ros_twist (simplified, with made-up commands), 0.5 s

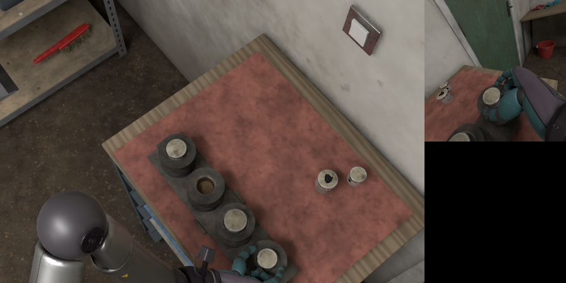R 567 20 93, 78 27 -56, 34 -94 1, 40, tips 16 9 124, 16 84 126, 6 44 72, -10 40 64, -21 39 58. Camera 344 -130 1329, 21 34 -92, 84 -54 -1

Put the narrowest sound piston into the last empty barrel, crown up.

twist: {linear: {x: 0.120, y: 0.023, z: 0.052}, angular: {x: -0.05, y: 0.16, z: 0.00}}
gripper: {position: 0.030}
thumb: {thumb_x: 0.000, thumb_y: 0.004, thumb_z: -0.001}
index: {index_x: 0.002, index_y: -0.005, index_z: -0.001}
middle: {middle_x: 0.000, middle_y: -0.002, middle_z: 0.003}
ring: {ring_x: 0.000, ring_y: 0.000, ring_z: 0.001}
little: {little_x: -0.001, little_y: -0.001, little_z: 0.004}
